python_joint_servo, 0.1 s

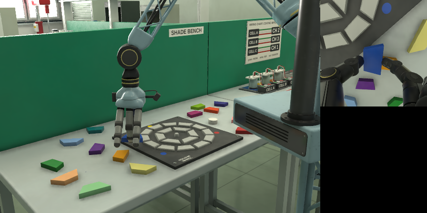R joints -30 39 25 113 -27 33 -81, 445 468 64, -1 2 -100, -90 43 2, 37, tips 0 -33 177, 30 125 157, 0 27 178, -30 125 157. Torso joints 581. Base. Camera -628 779 496, 89 -35 -29, -37 -93 -3
arm.servo_j([-0.522, 0.684, 0.442, 1.971, -0.473, 0.579, -1.421])
arm.gripper.move(0.037)
arm.move_thumb(0.000, -0.033, 0.177)
arm.move_index(0.030, 0.125, 0.157)
arm.move_middle(0.000, 0.027, 0.178)
arm.move_ring(-0.030, 0.125, 0.157)
torso.move(0.581)
base.move(0.000, 0.000, 0.000)

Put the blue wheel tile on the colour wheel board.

arm.servo_j([-0.502, 0.614, 0.393, 2.127, -0.453, 0.482, -1.311])
arm.gripper.move(0.022)
arm.move_thumb(0.000, -0.027, 0.176)
arm.move_index(0.030, 0.126, 0.157)
arm.move_middle(0.000, 0.015, 0.175)
arm.move_ring(-0.030, 0.126, 0.157)
